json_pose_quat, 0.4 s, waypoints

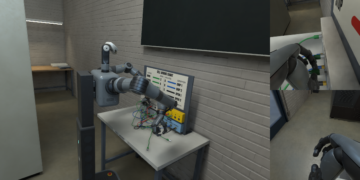R 288 -490 227, 18 -48 -86, -98 -3 -19, 8, tips 17 29 107, 25 64 109, 6 44 75, -13 40 67. L 588 187 149, 45 4 -89, 45 -87 19, 0, tips 14 -34 108, 25 -55 110, 6 -45 64, -14 -44 56. Base. Camera -340 -1273 807, 44 85 -27, 89 -45 6
{"right": {"position": [0.288, -0.490, 0.227], "rotation": [0.107, 0.676, -0.688, 0.243], "gripper": 0.008, "thumb": [0.017, 0.029, 0.107], "index": [0.025, 0.064, 0.109], "middle": [0.006, 0.044, 0.075], "ring": [-0.013, 0.040, 0.067]}, "left": {"position": [0.588, 0.187, 0.149], "rotation": [0.041, 0.940, 0.251, 0.229], "gripper": 0.000, "thumb": [0.014, -0.034, 0.108], "index": [0.025, -0.055, 0.110], "middle": [0.006, -0.045, 0.064], "ring": [-0.014, -0.044, 0.056]}, "base": [0.000, 0.000, 0.000]}

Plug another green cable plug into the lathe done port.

{"right": {"position": [0.287, -0.490, 0.227], "thumb": [0.016, 0.029, 0.107], "middle": [0.006, 0.044, 0.074], "ring": [-0.013, 0.040, 0.066]}, "left": {"position": [0.595, 0.188, 0.151], "rotation": [0.041, 0.939, 0.251, 0.233], "gripper": 0.001, "thumb": [0.021, -0.054, 0.097], "index": [0.023, -0.036, 0.094], "middle": [0.006, -0.045, 0.063], "ring": [-0.014, -0.043, 0.056]}, "base": [0.000, 0.000, 0.001]}
